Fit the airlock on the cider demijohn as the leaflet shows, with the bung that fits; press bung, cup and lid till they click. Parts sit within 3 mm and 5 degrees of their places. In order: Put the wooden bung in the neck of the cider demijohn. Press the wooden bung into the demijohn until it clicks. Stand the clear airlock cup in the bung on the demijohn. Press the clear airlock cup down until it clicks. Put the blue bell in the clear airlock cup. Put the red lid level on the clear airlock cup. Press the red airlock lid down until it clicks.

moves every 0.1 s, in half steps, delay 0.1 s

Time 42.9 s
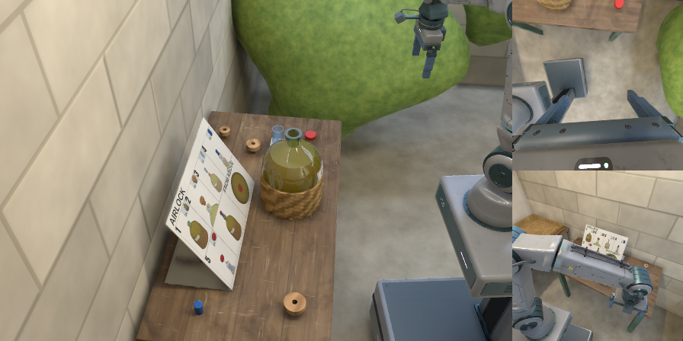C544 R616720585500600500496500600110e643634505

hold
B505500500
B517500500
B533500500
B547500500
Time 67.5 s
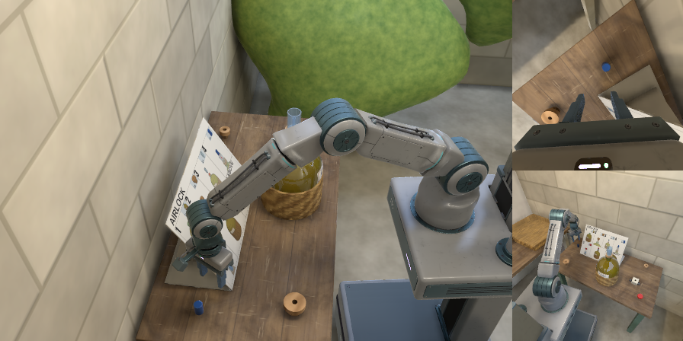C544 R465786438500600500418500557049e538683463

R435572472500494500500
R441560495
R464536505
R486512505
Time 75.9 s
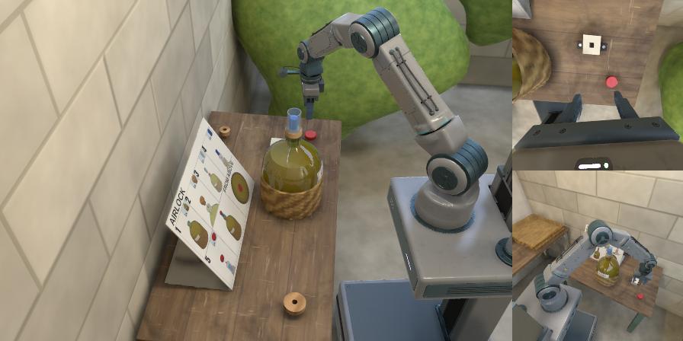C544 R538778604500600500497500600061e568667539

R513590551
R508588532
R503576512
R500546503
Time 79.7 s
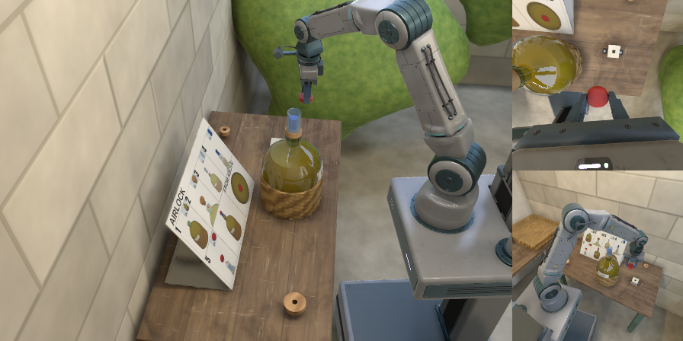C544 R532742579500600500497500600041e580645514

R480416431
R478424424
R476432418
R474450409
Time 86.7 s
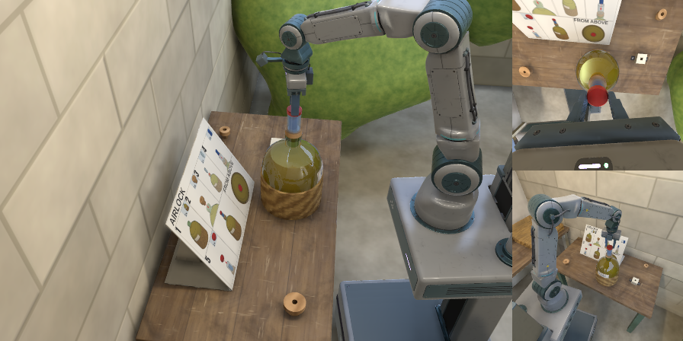C544 R521724540501600500497500600040e593636496

R537446478
R551468474500500500540
R556478470500500500535
R548484474
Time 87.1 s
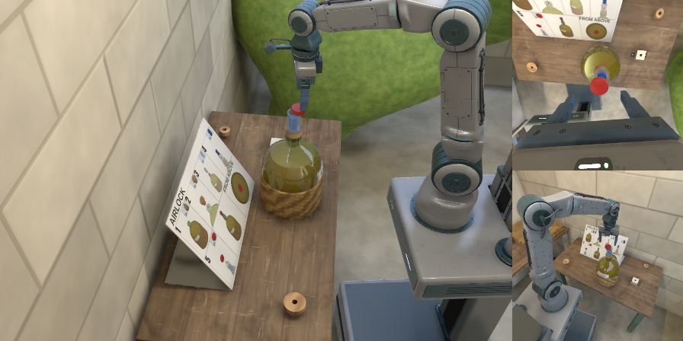C544 R528712536500600500497500600086e603633492

R527494485
hold
hold
hold
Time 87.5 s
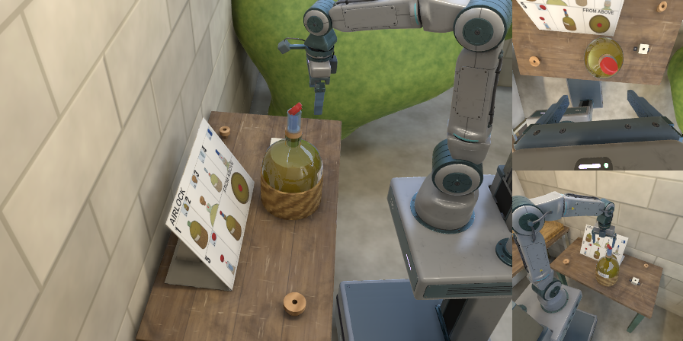C544 R535710532500600500497500600110e610632490

R494504505500508490495
R486508512499518482488
R476512514500524474500
R476514517498526473493
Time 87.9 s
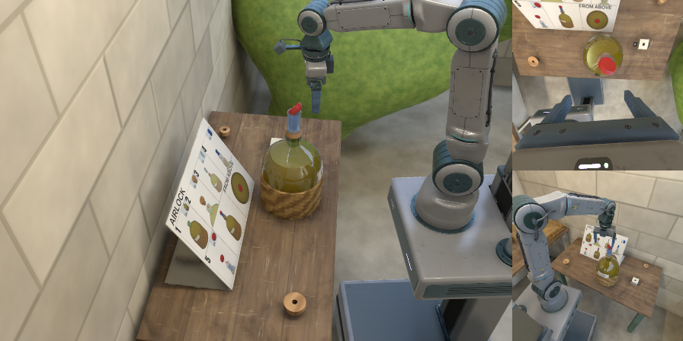C544 R533711533506600500503500600098e605633492

R478512516497526472500
R476514517495528471493
R475512516494528472500
R476512514492528474494
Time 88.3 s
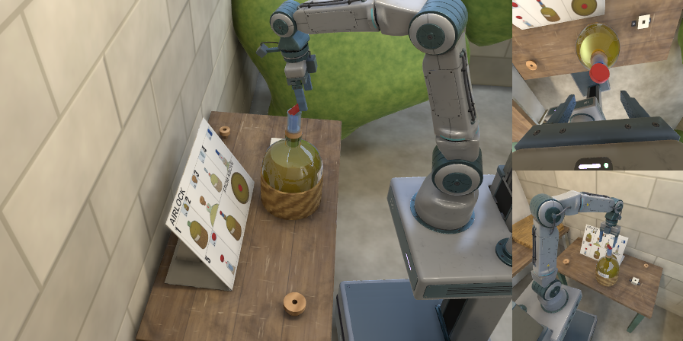C544 R528713537525597494522500598084e588637496

R476512514491528473500
R475512513490526474493
R472512513488526476500e423552531
R473510512488526476495
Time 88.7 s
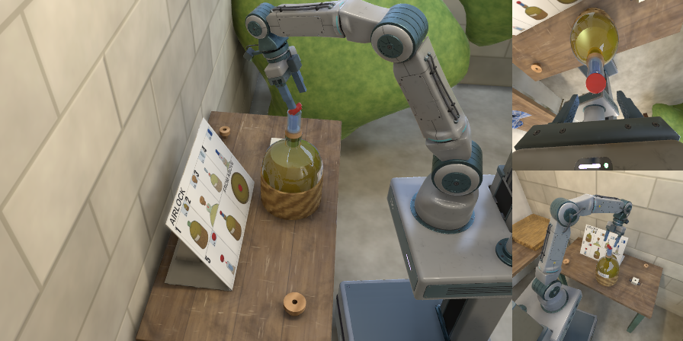C544 R523716540541589482541500591071e572646503

R477510510487524477500
R481508508489520481500
R491504505493512489500
hold
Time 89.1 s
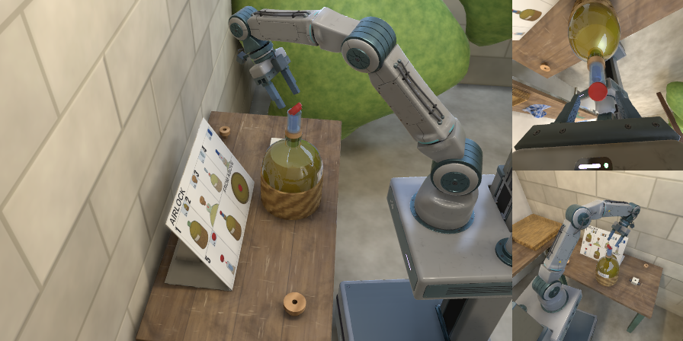C544 R518718542550580467556500583066e559657509

R500500500
hold
R501502498500502500493
R511514493500504500500
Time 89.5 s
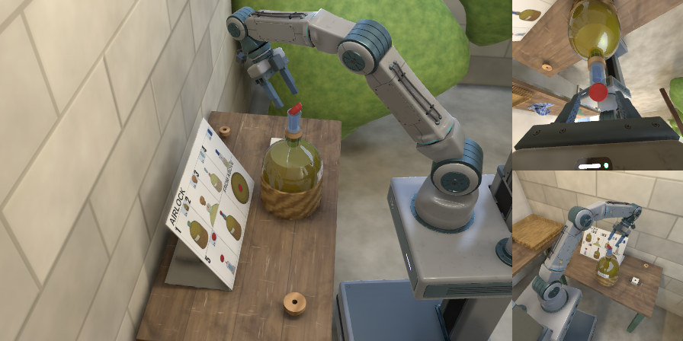C544 R518718542551579465557500582066e558658510

R523526487500506500494
R527530485500506500500
R523526487
R512516491502502501500
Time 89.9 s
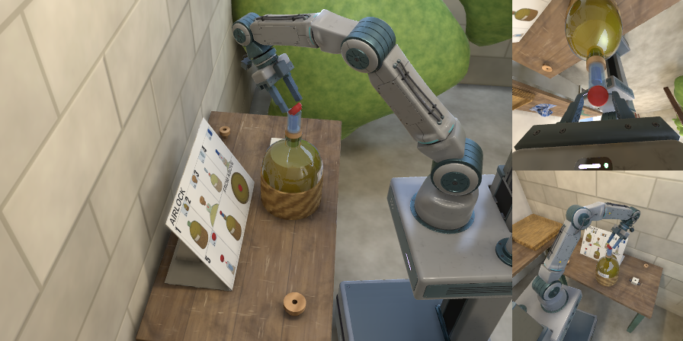C544 R521723540550578463560500580053e560656509

hold
hold
R500500500500500500483
hold
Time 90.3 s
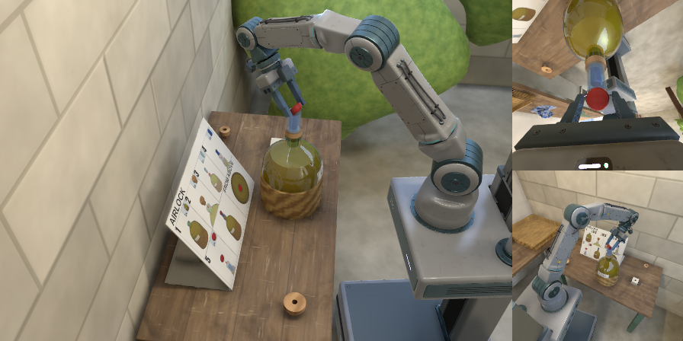C544 R523725539549579463561500579053e561655508

hold
hold
R500496500500500500494
R500484500500500503500
R500470500504500508500
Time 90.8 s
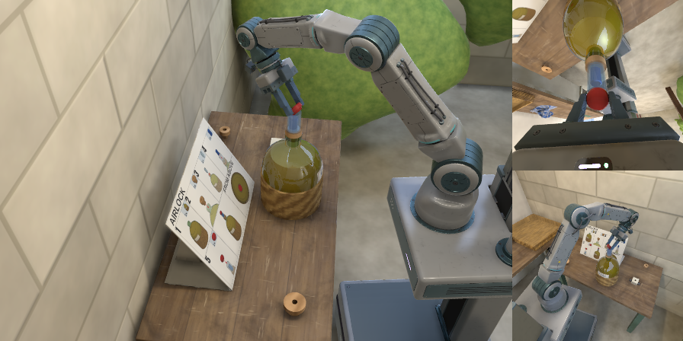C544 R523724539549579463561500579040e561654508

R500470503512500517500
R499480502519500525500
R499490502523500528500
R499494502524500531500
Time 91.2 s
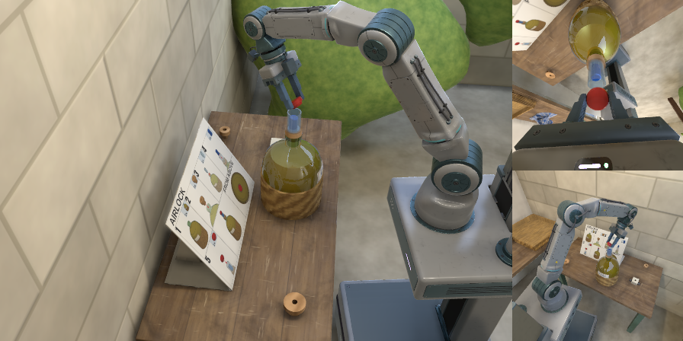C544 R523719539538588471561500579040e568649505

R499498502524500531500
R499498502522500530500
R497500500522500530500
R496500502522500530500
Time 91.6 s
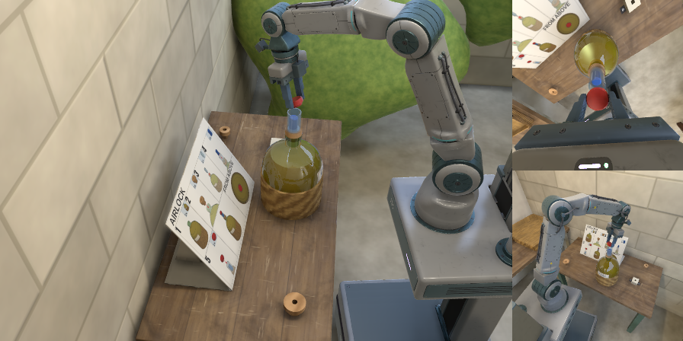C544 R522719540517598486561500579040e580641498

R499500502525500530500
R499500502525500530500
R497500500522500530500
R497500500522500530500
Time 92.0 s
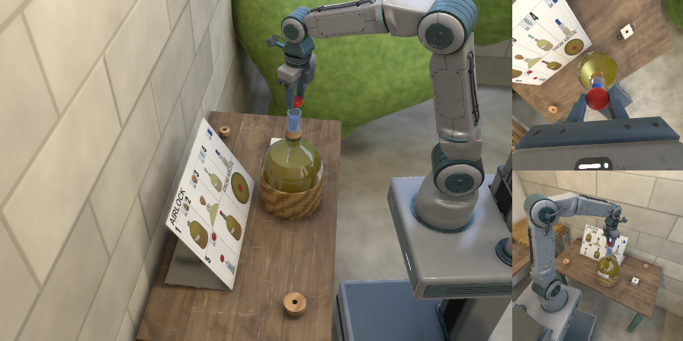C544 R522719540496600504561500579040e594635493

R499500502520500526500
R499498502517500521500
R497498500509500512500
hold
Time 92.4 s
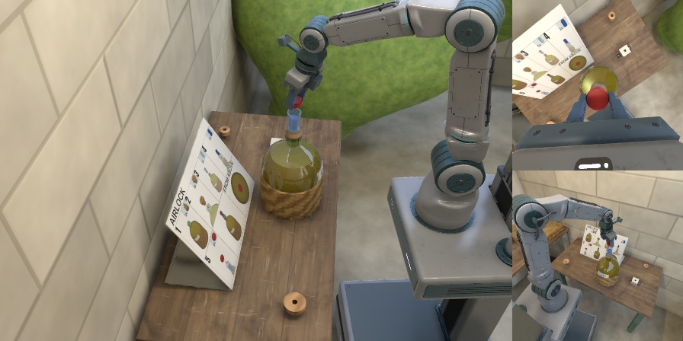C544 R521718540479596517561500579040e606632491

hold
hold
R503518500
R503534500
R502536501
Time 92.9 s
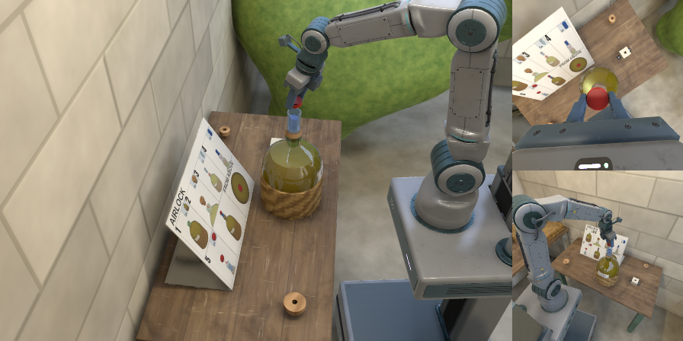C544 R521719540478596517561500579040e607632490

R502526501
R502514501
hold
hold
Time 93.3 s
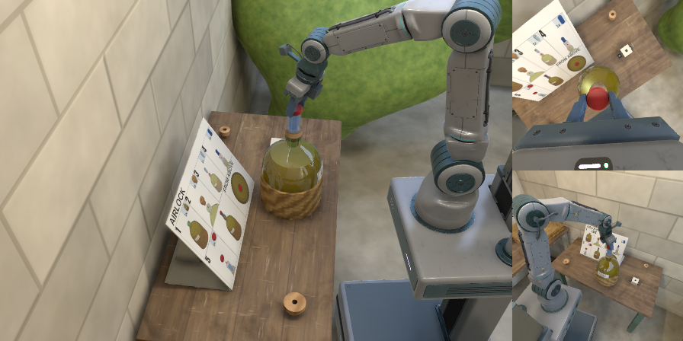C544 R521725540478596517561500579040e605633491

hold
R500502500
R500504500500500500510
hold
R500500500498500499500
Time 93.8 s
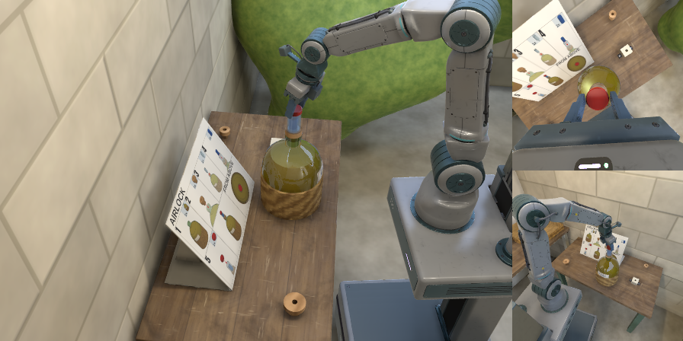C544 R521726540478596517561500579050e604633491

R500492500491500488500
R500484500483500476500
R498480499478502470500
R498480499477500472500
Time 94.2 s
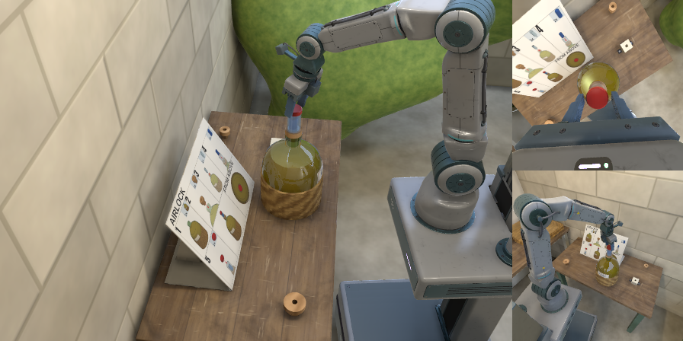C544 R522724540486598511561500579050e600633492

R500486500486500482500
hold
R501500498498500499500
R501500498500500500470
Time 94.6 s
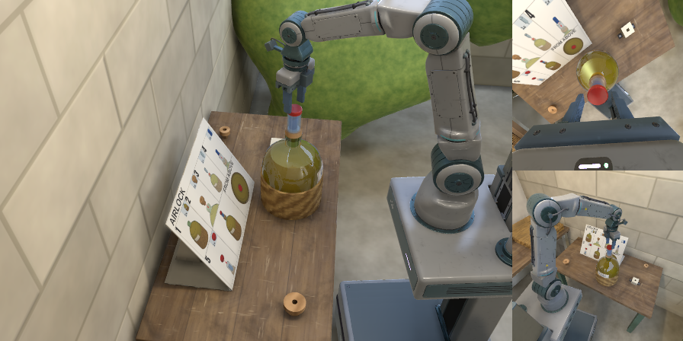C544 R522722540500600501561500579050e592636494

R500500500500500500500
hold
R500500500
R499502502
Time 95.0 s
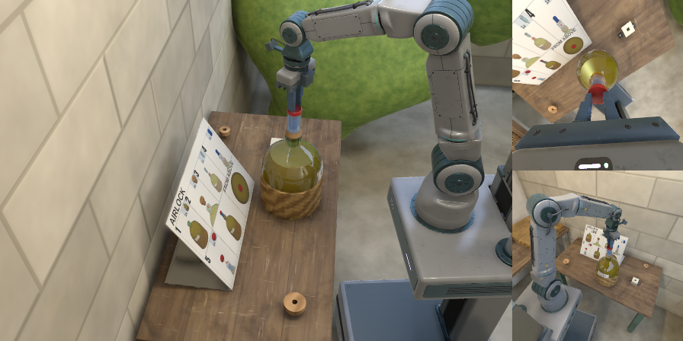C544 R522722540500600500561500579020e592636494

R500510500
R500518500
R500520500
R500524500
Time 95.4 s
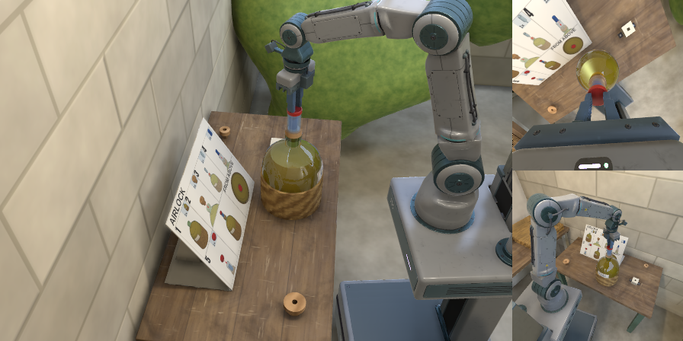C544 R522723540500600500561500579020e592636494

R500528500
R500532500
hold
hold
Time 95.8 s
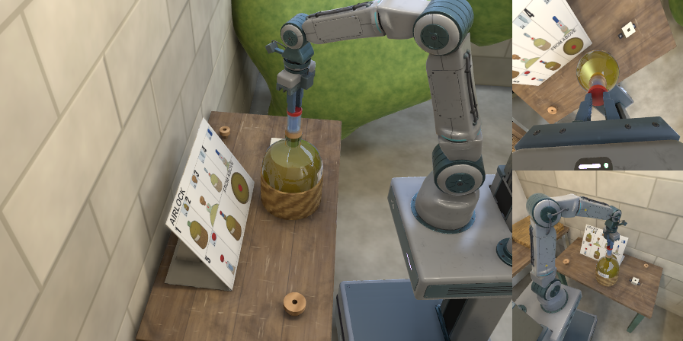C544 R522723540499600501561500579020e592636494

R500508500
R500482500498500499506
R506454495
R519434489500500500540
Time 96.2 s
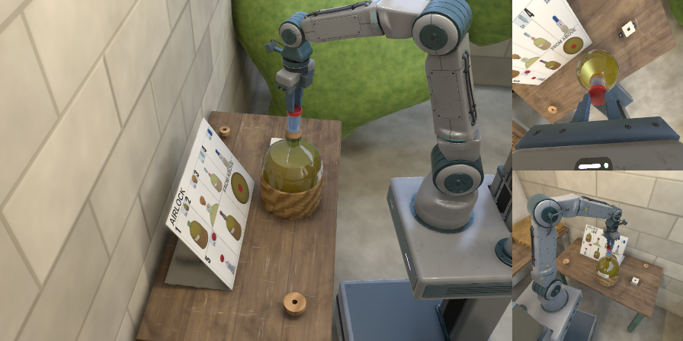C544 R521721540500600500561500579026e592636494

R536446480500500500540
R549464473500500500540
R556478470500500500540
R548484474500500500514
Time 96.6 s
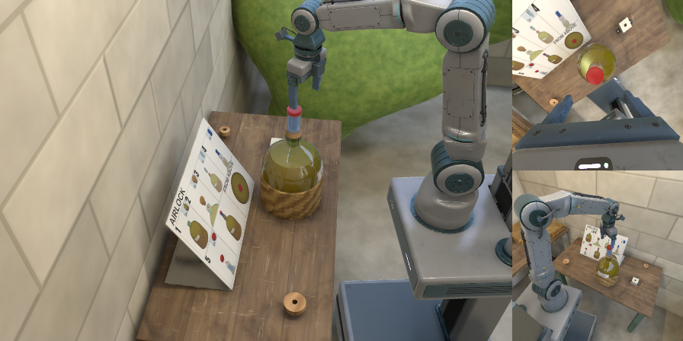C544 R531710534500600500561500579106e606632491

R528494484
hold
hold
R499500502
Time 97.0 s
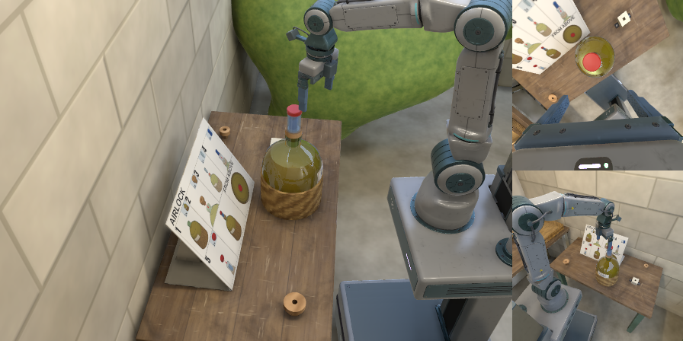C544 R535710532500600500561500579110e611632490

hold
hold
hold
hold
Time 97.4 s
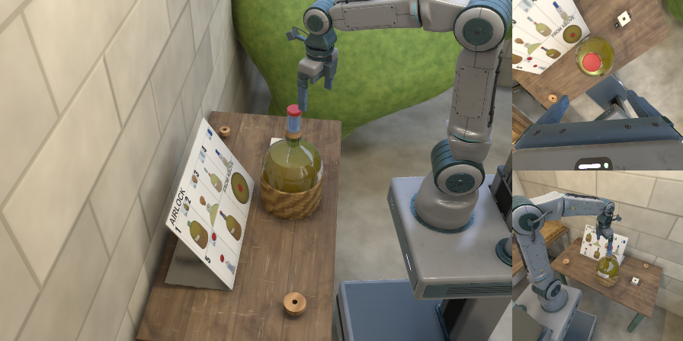C544 R535710533500600500561500579110e611632490

hold
hold
hold
hold
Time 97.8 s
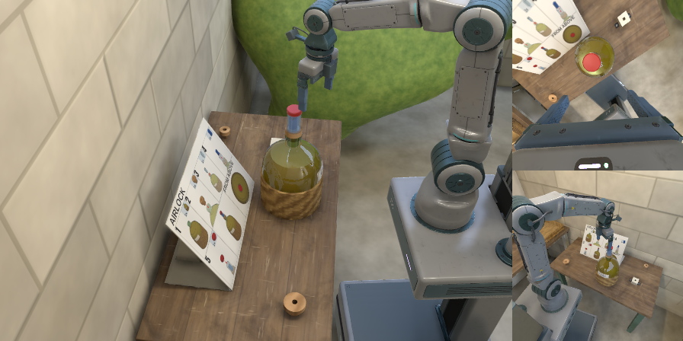C544 R535710533500600500561500579110e611632490

done
